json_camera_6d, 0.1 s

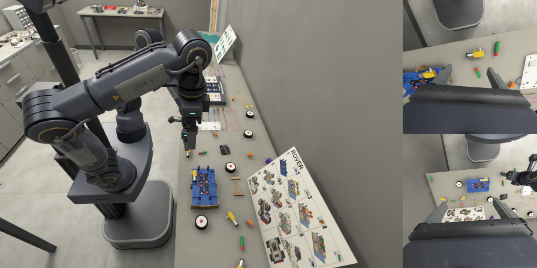R -29 -12 535, -4 70 71, -5 -71 70, 110. L -65 44 978, -4 70 71, 21 -69 69, 84. Base. Camera 853, 4 -70 -71
{"right": {"position": [-0.029, -0.012, 0.535], "rotation": [-0.998, 0.007, -0.068, -0.052, -0.714, 0.698], "gripper": 0.110}, "left": {"position": [-0.065, 0.044, 0.978], "rotation": [-0.976, -0.179, 0.123, 0.213, -0.687, 0.694], "gripper": 0.084}, "base": [0.000, 0.000, 0.000]}

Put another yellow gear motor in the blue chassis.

{"right": {"position": [-0.029, -0.012, 0.535], "rotation": [-0.998, 0.007, -0.067, -0.052, -0.714, 0.699], "gripper": 0.110}, "left": {"position": [-0.070, 0.048, 1.008], "rotation": [-0.999, -0.045, -0.012, 0.023, -0.708, 0.706], "gripper": 0.084}, "base": [0.000, 0.000, 0.000]}
